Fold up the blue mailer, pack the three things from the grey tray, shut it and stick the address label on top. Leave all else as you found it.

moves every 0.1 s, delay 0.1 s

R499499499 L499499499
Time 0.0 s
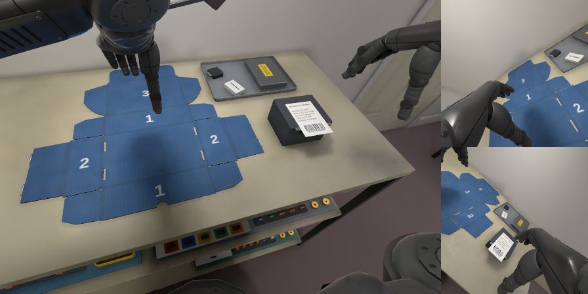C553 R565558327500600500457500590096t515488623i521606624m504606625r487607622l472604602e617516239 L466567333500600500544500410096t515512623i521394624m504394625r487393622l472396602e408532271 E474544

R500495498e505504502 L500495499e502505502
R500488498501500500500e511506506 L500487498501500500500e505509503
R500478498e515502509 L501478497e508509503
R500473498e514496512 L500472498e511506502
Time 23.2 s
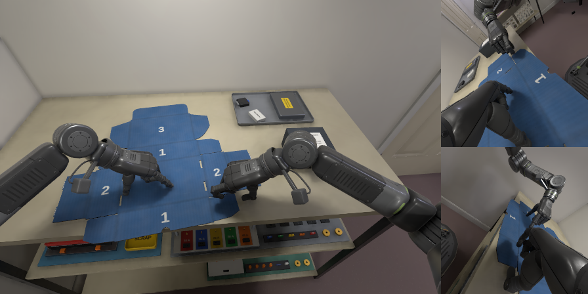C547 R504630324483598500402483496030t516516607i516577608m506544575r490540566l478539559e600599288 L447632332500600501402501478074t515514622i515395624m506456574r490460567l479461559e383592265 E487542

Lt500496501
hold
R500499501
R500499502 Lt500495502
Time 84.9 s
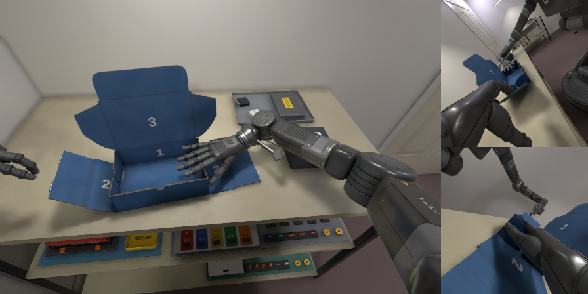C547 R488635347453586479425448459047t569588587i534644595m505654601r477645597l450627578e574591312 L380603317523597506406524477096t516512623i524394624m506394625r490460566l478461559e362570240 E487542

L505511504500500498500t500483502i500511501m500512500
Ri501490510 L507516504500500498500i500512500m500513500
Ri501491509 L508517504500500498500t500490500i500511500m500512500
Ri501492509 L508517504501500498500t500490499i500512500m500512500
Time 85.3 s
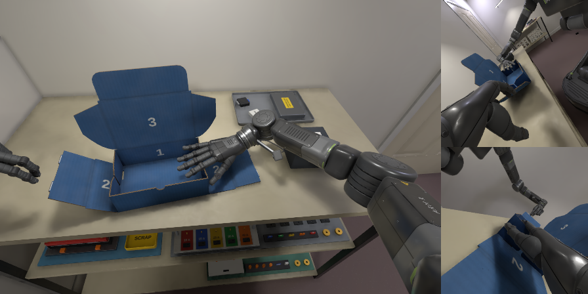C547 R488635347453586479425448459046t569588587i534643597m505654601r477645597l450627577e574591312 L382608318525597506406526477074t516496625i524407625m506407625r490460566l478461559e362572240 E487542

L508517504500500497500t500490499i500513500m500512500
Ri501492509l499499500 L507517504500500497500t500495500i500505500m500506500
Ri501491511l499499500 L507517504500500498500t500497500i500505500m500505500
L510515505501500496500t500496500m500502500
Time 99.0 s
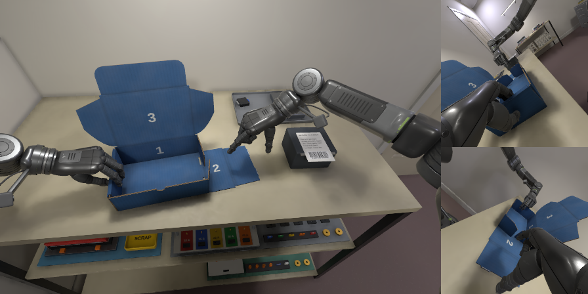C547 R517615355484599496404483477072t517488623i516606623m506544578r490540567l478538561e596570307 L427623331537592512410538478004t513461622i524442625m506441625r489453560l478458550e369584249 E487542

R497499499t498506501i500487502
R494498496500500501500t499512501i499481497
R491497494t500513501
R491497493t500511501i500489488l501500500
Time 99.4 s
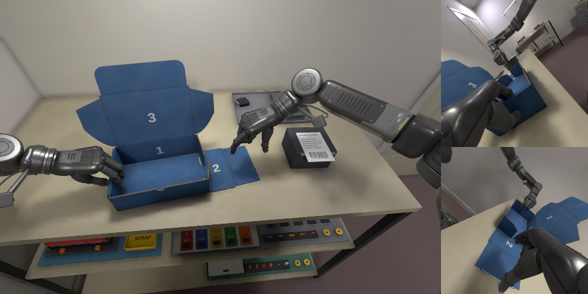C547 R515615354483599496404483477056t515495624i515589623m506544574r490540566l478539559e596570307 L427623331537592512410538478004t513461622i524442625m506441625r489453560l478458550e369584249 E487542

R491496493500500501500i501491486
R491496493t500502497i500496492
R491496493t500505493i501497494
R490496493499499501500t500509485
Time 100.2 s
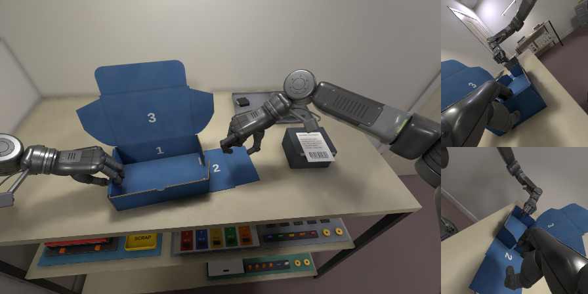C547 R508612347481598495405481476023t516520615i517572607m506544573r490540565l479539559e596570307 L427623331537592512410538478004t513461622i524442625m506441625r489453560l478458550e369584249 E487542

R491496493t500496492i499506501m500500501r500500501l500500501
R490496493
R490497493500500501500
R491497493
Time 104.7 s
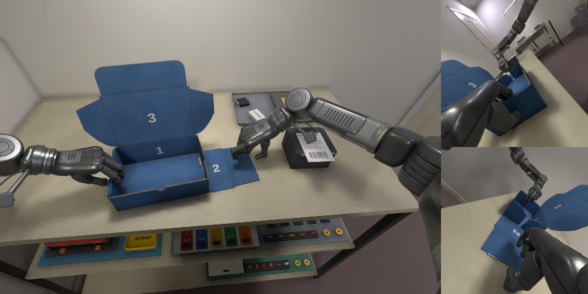C547 R517631358483598496404482476029t516516607i516577608m506544574r490540566l479539560e592577308 L427623331537592512410538478004t513461622i524442625m506441625r489453560l478458550e369583249 E487542

R497512499501500496500 Lt507465480i496521490m499519489
R496508499501500497500
R495504499500500498500 L502513497
R493503498
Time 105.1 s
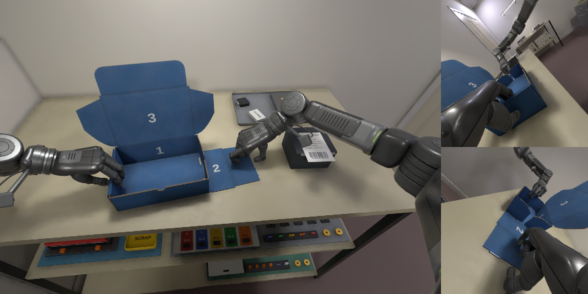C547 R516634358488599498404488476030t516516607i516577608m506544574r490540566l479539560e590577309 L427623331537592512410538478003t513460622i525442625m505442625r489454560l479458551e369583249 E487542

R492502498
R492502498500500501500
R495501499499500505500
R496499499497500510500
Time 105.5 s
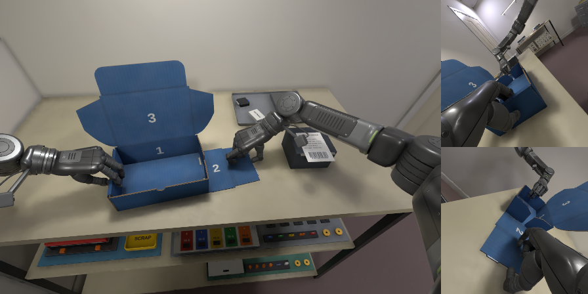C547 R514634358489599498404488476031t516515607i516577608m506544574r490540566l479539560e589578310 L427623331536592512410538478003t513460622i526443625m505442625r489454560l479458551e369583249 E487542

R498497499496499513500t499502499
R499494499496499515500t499503499
R499489500496500516500
R498484500495500516500t499504498
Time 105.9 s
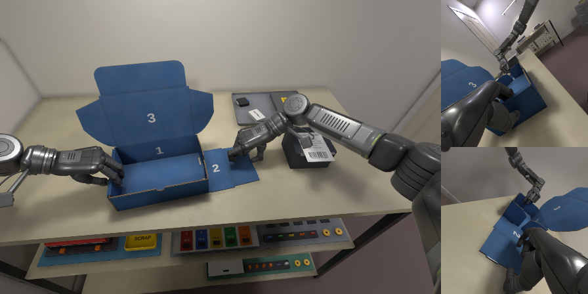C547 R514632357472596493407471476032t516514608i516577608m506544574r490540566l479539560e591582307 L426623331536592512410538478003t513460622i526443625m505442625r489454560l479458551e368583249 E487542

R496477499495499516500e502503497
R493472498496499515500t499504498
R488465497497499512500t499504498
R484460496498500509500
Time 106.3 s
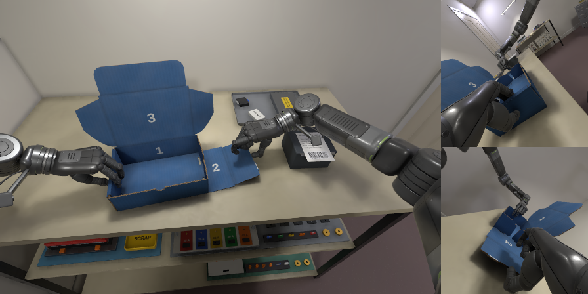C547 R512622357453587488415451478029t516517607i516577608m506544574r490540566l479539560e592582306 L426623331536592512410538478003t513460622i526443625m505442625r489454560l479458551e368583249 E487542

R477457494498500507500
R470458493e497489506
R464463491t500499500e492488509
R459470490e488490511
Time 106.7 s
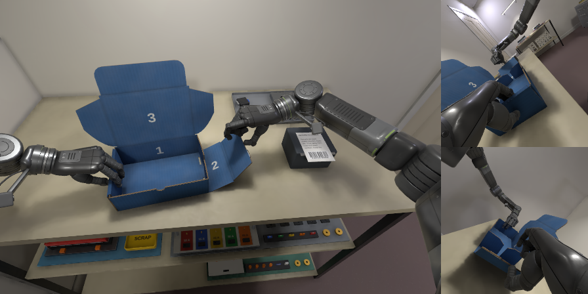C547 R505608355447583487419445480027t515519606i516577608m506544574r490540566l479539560e592580307 L427623331536592512410538478003t513460622i526443625m505442625r489454560l479458551e368583249 E487542

R457478489500500499500t500498500e485492512
R457485489501500497500t500498500e482492513
R455491489502500494500e478490514
R454497489502500492500t500498500e474488516
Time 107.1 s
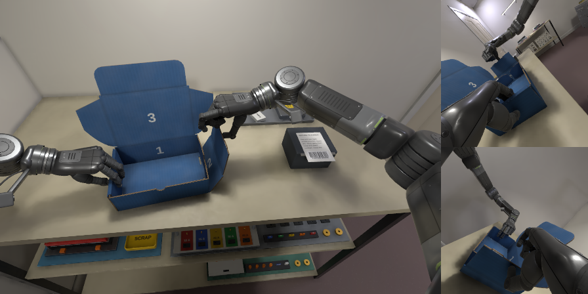C547 R489598351448585487418447479028t515517606i516577608m506544574r490540566l479539560e586576312 L427623331537592512410538478003t513460622i526443625m505442625r489454560l479458551e369583249 E487542

R455503489503500489500
R461504490504500487500
R494491499504500487500
R531477508503500488500
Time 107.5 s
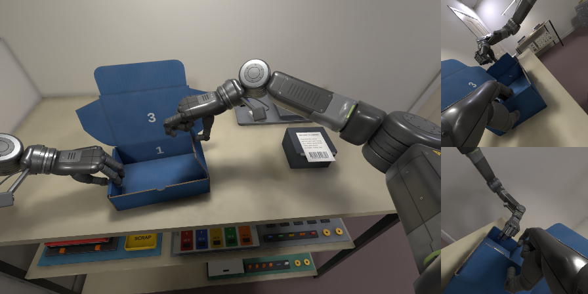C547 R471599346464593491410463477030t515516607i516577608m506544574r490540566l479539560e574568319 L427623331537592512410538478003t513460622i526443625m505442625r489454560l479458551e369583249 E487542

R557477514503501490500t501500500e530475491
R565489513502500492500e535483486
R568503512e537496482
R566512510e536504480
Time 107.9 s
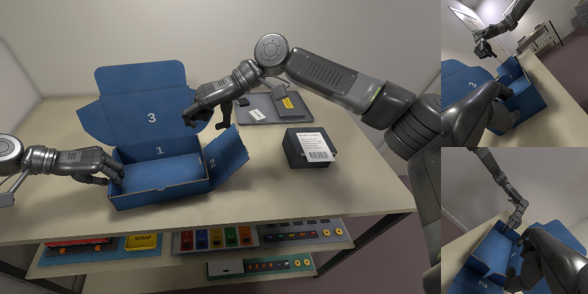C547 R490592350475597494406475476030t516516607i516577608m506544574r490540566l479539560e584561316 L427623331537592512410538478003t513460622i526443625m505442625r489454560l479458551e369583249 E487542

R566518510
R565519510
R566518510
R561516508e521502482
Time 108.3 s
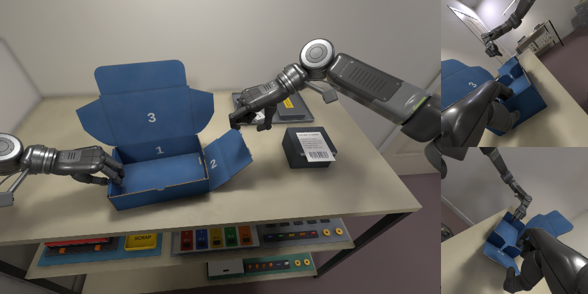C547 R520599355476597494406475476030t516516607i516577608m506544574r490540566l479539560e600565305 L427623331536592512410538478003t513460622i526443625m505442625r489454560l479458551e369583249 E487542

R539510505
R515504502
hold
hold
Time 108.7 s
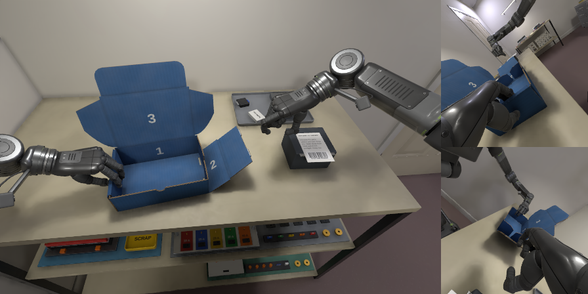C547 R533603357476597494406475476030t516516607i516577608m506544574r490540566l479539560e603565302 L426624331536592512410538478003t513460622i526443625m505442625r489454560l479458551e368583249 E487542

hold
Rt500500501i500501502m500500501
Rt501496508i500507510m499501512
Rt502487515i502518516m499509532
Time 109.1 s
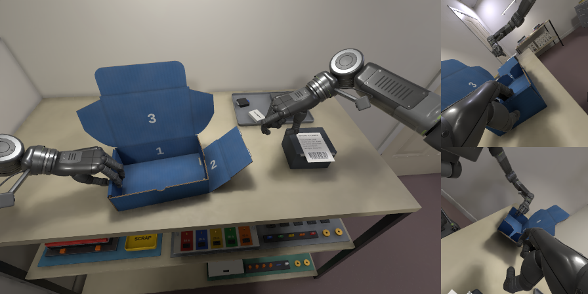C547 R533603356476597494406476476032t517515609i516580611m506543577r490540566l479539560e603565302 L427624331536592512410538478003t513460622i526443625m505442625r489454560l479458551e369583249 E487542

Rt498478514i504523513m499538546
Rt499478508i507518506m501559537
Ri504506502m501545518
Rt499495500i504503500m501527502
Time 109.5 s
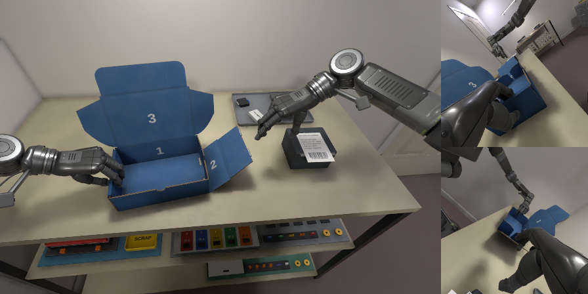C547 R533603356476597494406476476095t516490624i522605625m506595626r490540566l479539560e603565302 L427624331536592512410538478003t513460622i526443625m505442625r489454560l479458551e369583249 E487542

Rt499498499m500511499
hold
R498503500t500505501i500493501m500492500
R496510500500500501500t500511501i500488501m500488500
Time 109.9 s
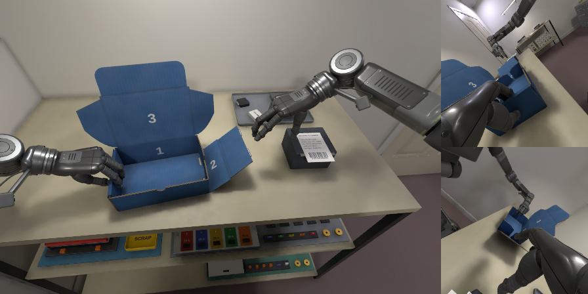C547 R533603356476597494406476476096t515489623i524604625m506604625r490540566l479539560e603565302 L427624331536592512410538478003t513460622i526443625m505442625r489454560l479458551e369583249 E487542

R494515499499500502500t500515501i500488500m500488500
R494517499499500502500t500513500i500489500m500489500
R494517499499500502500t500512500i500489500m500488500
R494517499500500503500t500512500i500488500m500488500
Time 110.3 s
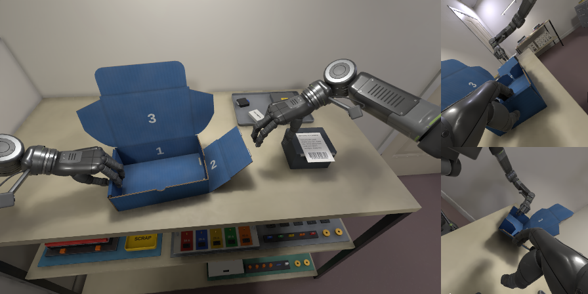C547 R531609356474596493407473476069t515505624i524589625m506589625r490540566l479539560e602567302 L427624331536592512410538478003t513460622i526443625m505442625r489454560l479458551e369583249 E487542

R493517499500501503500t500506500i500495500m500495500
R494516499499501502500t500504500i500495500m500495500
R490515498499500504500t500502500i500498500m500498500
R483513496498500507500t501516498i499491499m500491498r500500498l500500498
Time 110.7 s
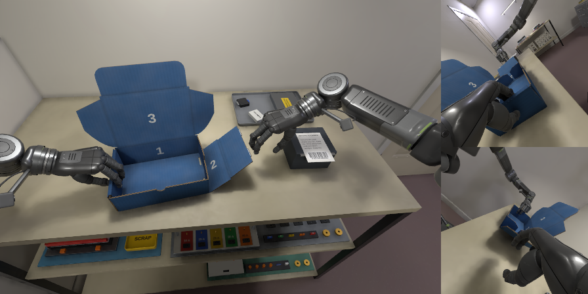C547 R528616355470595492408469477050t515514624i524579626m506579625r490540566l479539560e601572302 L427624331536592512410538478003t513460622i526443625m505442625r489454560l479458551e369583249 E487542

R476506494498500510500t500501500i500499500m500499500r500501500l501500500e495510502
R473496494497500512500t500498500r500500501l500500501e495508502
R471487493497500513500m501504501r500500501l500500501e495507503
R469483492497500512500m501503500
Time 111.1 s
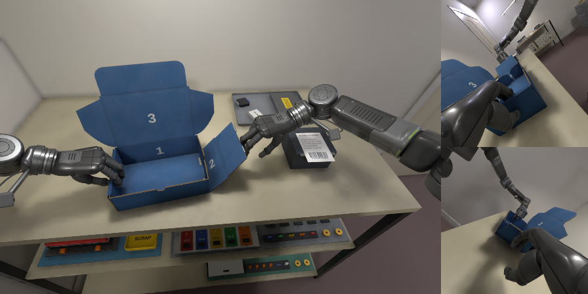C547 R517616352455589489414454478047t515516624i523578625m506578625r490540566l478539560e599576303 L427623331536592512410538478003t513460622i526443625m505442625r489454560l479458551e369583249 E487542

R467482492498500509500
R466483492498500505500
R464486491499500502500
R463490491500500500500e487497511
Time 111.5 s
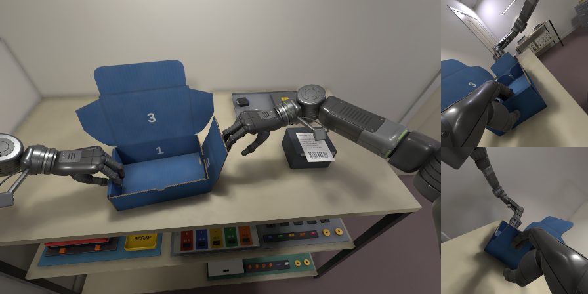C547 R505609349448584487418446479048t515515624i523578625m507579625r490540566l478539560e597577304 L427623331536592512410538478003t513460622i526443625m505442625r489454560l479458551e369583249 E487542

R464495492501500498500m499500500
R467500492501500496500
R473504493501500496500m499500501
R478506495501500497500
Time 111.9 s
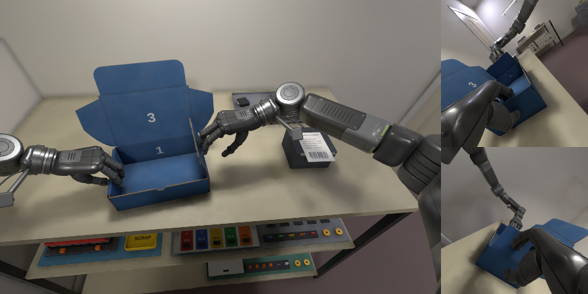C547 R490608345452587487416450479047t515515624i523576625m506578625r490540566l478539560e590576309 L427623331537592512410538478003t513460622i526443625m505442625r489454560l479458551e369583249 E487542

R481509496501500497500
R481513496501500495500i501504500
R482518496502500491500m501503500
R484520497503500488500m501504501e484489511
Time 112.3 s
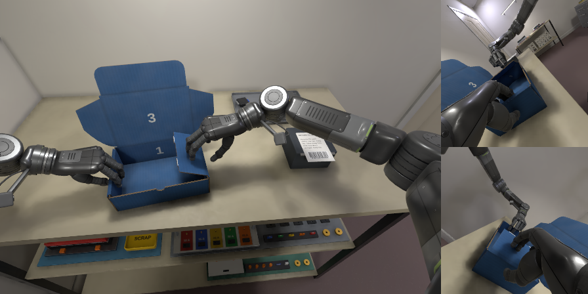C547 R483613344458590489413456478047t515515624i524579625m506577625r490540566l478539560e585576312 L427623331536592512410538478003t513460622i526443625m505442625r489454560l479458551e369583249 E487542

R489517499503500489500i499500500m501504501
Ri500499500
R499503501i500499500
hold
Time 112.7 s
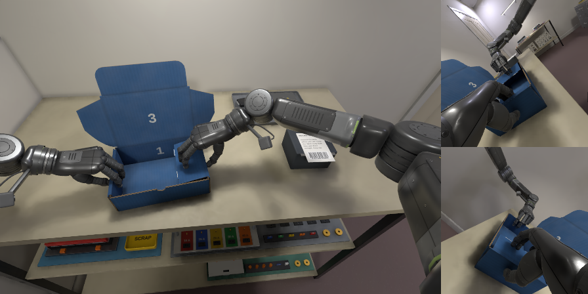C547 R481617344467594491409466477050t515515624i524579625m507580626r490540566l478539560e582574315 L427623331536592512410538478003t513460622i526443625m505442625r489454560l479458551e369583249 E487542

hold
R498506501503500490500i500495500
R496512502505500481500m499499499
R495511502506500475500t500501500i499500500
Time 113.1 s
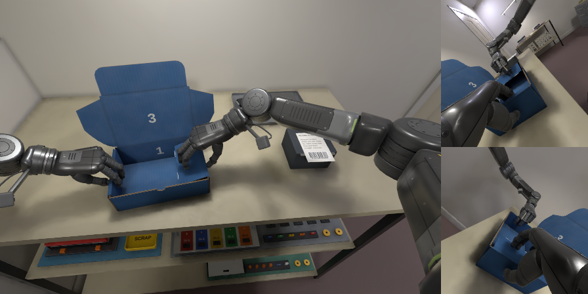C547 R480619344478597495406477476048t515515624i524576625m507580626r490540566l478539560e579570317 L427623331536592512410538478003t513460622i526443625m505442625r489454560l479458551e369583249 E487542

R498509501506500474500t500508500i499499500m500496499r500500499l501500499
R499506501507500474500i499498500m500496500r500500498l501500498e470467512
R500505501507500477500i500497500m500496500r500500498e470470510
R501504501505500482500t500506499i500496500m500496500r500500498
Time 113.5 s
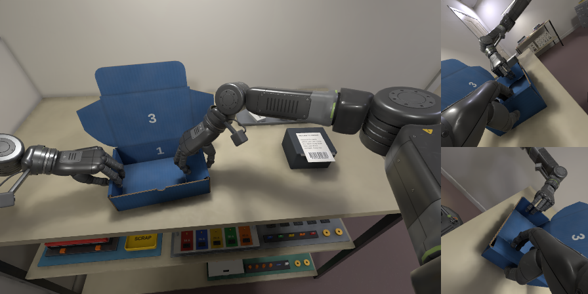C547 R481622344512599503404513475040t515521624i523575625m506576625r490540565l479539558e567558322 L427623331537592512410538478003t513460622i526442625m505442625r489454560l479458551e369583249 E487542

R502503501503500488500i500496500m500496500
R503502502502500493500t500505499i500496499m500496499
R503501502i500496499m500496499
R504500502t500503500i500496500
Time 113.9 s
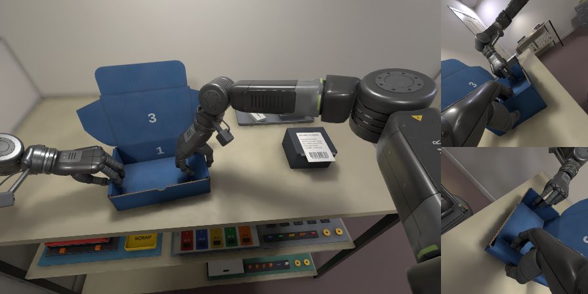C547 R482623345524597506406525476033t516525624i524572625m506574625r490540564l479539558e563554323 L427623331537592512410538478003t513460622i526442625m505442625r489454560l479458551e369583249 E487542

R504500501m500497500
R504500501t500503500m500497500
R504500501t500503500i499495500m500496500r500501499l500501499
R504500501t500503499i499495499
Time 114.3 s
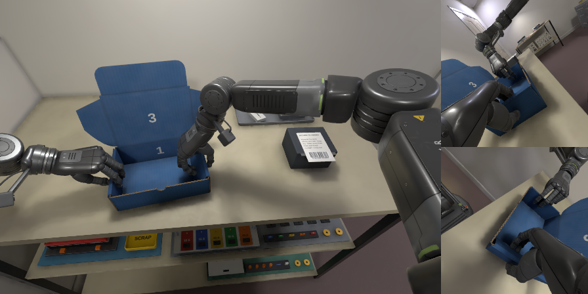C547 R483623345524597507406525476028t516528624i524571626m506572625r490540563l479539557e564554322 L427623331537592512410538478003t513460622i526442625m505442625r489454560l479458551e369583249 E487542

R503500501t500503499i500494499m500496499
Rm500496499
R502500501i500495499
hold
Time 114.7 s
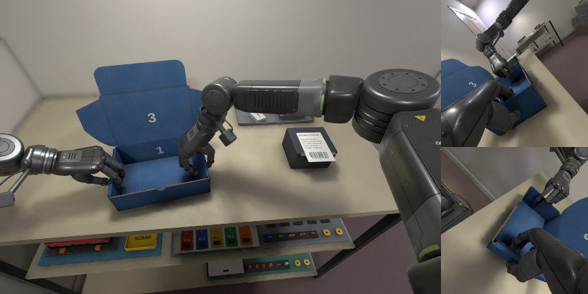C547 R484623345524597507406525476024t516531623i524570625m507570625r490541563l479540557e564554322 L427623331537592512410539478003t513460622i526442625m505442625r489454560l479458551e369583249 E487542

R501500500 L501499500500500500500
hold
R501499500
Rt500503500 L500500499
Rt500504499i499496499
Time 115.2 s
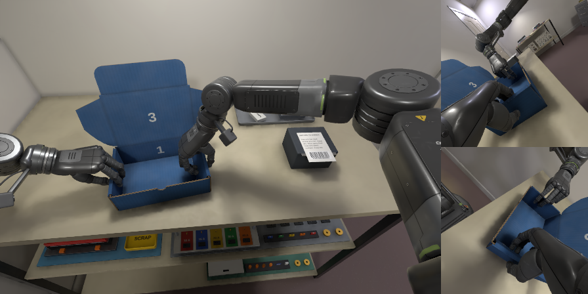C547 R484623345524597506406525476024t516530623i524569625m506569625r490541563l479540557e565554322 L427623330536592513410538478003t514460622i526442625m505442625r489455560l479458551e369583248 E487542

Rt500505499i499495499m500496499
R503500500t500506499i499494499 L501505498497501499500
R504500499t500507499m500495499r500500499l500500499 L501510497496502499500
R504500499t500508498i499493498m499494498 L500511497
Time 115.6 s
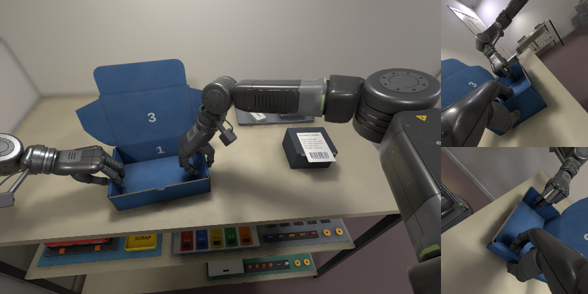C547 R484623345524597507406525476022t516532623i524569625m507569625r490541563l479540557e565554322 L427623331537592512410539478003t514460622i526442625m505442625r489455560l479458551e369584249 E487542

Rt500509498i499491498m499492498
Rt501509497i499490498m500491498r500500499
Rt501510497
Rt502512496i499490498m500490497l500500499
R501500500499500503500t501513496r499501499
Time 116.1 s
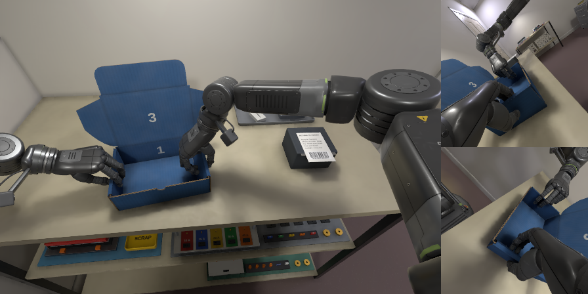C547 R484623345523597507406524476021t515533623i523568626m506569625r490541562l479540556e565554322 L427623331537592512410539479003t514460622i526442625m505442625r489454560l479458551e369584249 E487542

R500498501498500507500t501514495i499489497m499489496
R500498501497500509500t502516495i499488497m499489496
R501497501498500509500t502518494i499488497m500489496r500500499
R502498501498500507500t502519493 L501511497
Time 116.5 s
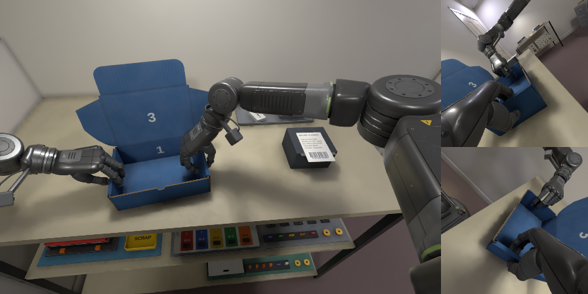C547 R484622345514599504404515475018t516533623i523566625m506566625r490541561l478540555e569558321 L427623331537592512410539479003t514460622i526442625m505442625r489454560l479458551e369584249 E487542

R503498501499500505500t502521492i499488496m500490496l501500499
R503500501
Rt502522492i498486496m499488496r500501499
R502501500
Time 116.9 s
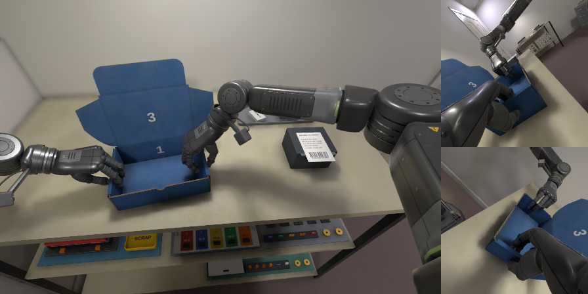C547 R484622345508600503403508475016t516534623i524566625m507566625r490541560l479540554e572559320 L427623331537592512411539478003t514460622i526442625m505442625r489454560l479458551e369584249 E487542

Rt502523491i498485495m499487495
R501501500
Rt502524489i498483494m499485494r500500499l500501499
Rt502525489
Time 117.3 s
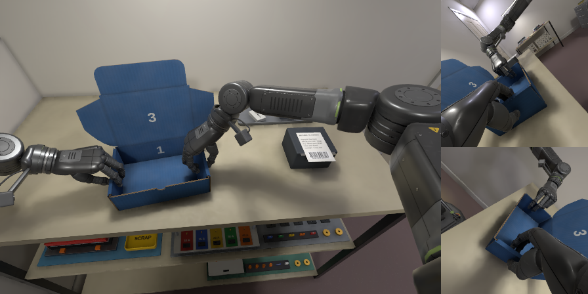C547 R484622345508600503403508475016t516535623i524566625m506566625r490542559l479540554e572560320 L427623331537592512410539479003t514460622i526442625m505442625r489454560l479458551e369584249 E487542

Rt503527487i497482494m499484493
Rt503528487m500485494r500500499
Rt503529487i497484495l500500499 L500511497496501500500
Rt504530486i498485495m500488495r500500499
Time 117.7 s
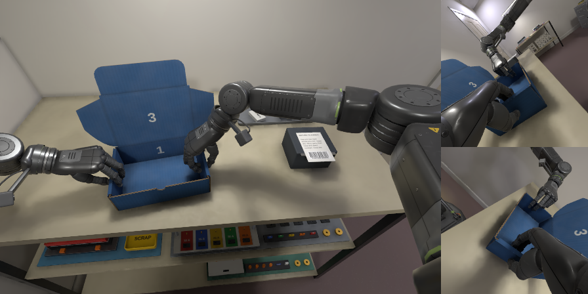C547 R485623345509600503404509475008t516537622i523560624m506560623r490542558l478541553e572560320 L427623331537592512410539478003t514460622i526442625m505442625r489454560l479458551e369584249 E487542

Rt504531484i498485495m499488495
Rt504532483i498486495m499489495
Rt504533482i498485494m499488495
Rt503530485i498487495m500490496r500500499l500501499
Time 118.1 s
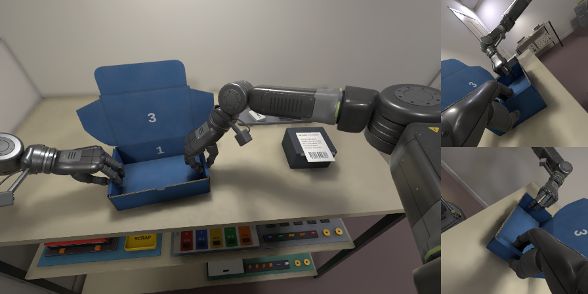C547 R485623345509600503404509475004t516539622i523557624m506557623r490543557l478541552e572559320 L427623331537592512410539478003t514460622i526442625m505442625r489454560l479458551e369584249 E487542

Rt502525488i498489496m500492497
Rt502522490i498491496m500494497r500501499
Rt501519492i499492497m499495498
Rt501517493i499493497m499496498
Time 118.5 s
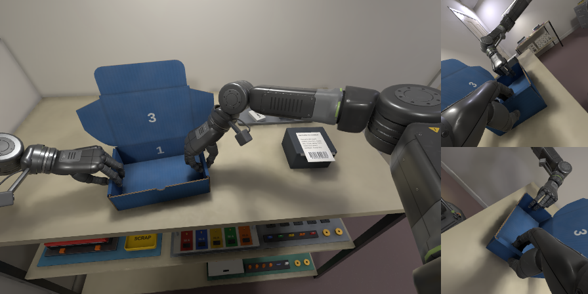C547 R485623345509600503403509475004t516539623i523558625m507558624r490543557l478542551e572559320 L427623331537592512410539478003t514460622i526442625m505442625r489454560l479458551e369584249 E487542

Rt501516494i499494498
Rt501515494i499495498m500497499
Rt501518493i499494498m500496499
R499499500499500502500t503530485i498487495m500490495
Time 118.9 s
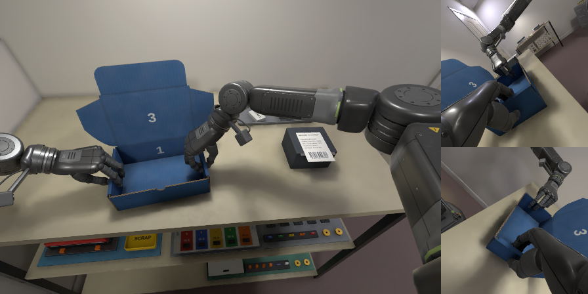C547 R485623345509600503403509476005t516538623i524558625m506558624r490543556l478542551e572560320 L427623331537592512410539478003t514460622i526442625m505442625r489454560l479458551e369584249 E487542

R500499501498500505500t504537478i497483492m499485492
R500499500498500507500
R500500500498500508500t505538477i496481492m499484492
hold
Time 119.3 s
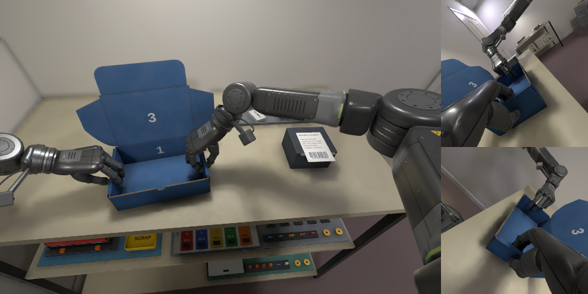C547 R485622345502600501403502475003t516539623i524557624m506557624r490544556l478542551e575562319 L427623331537592512410539478003t514460622i526442625m505442625r489454560l479458551e369584249 E487542

R499499500499500503500i496482492
hold
hold
R500500500497500508500
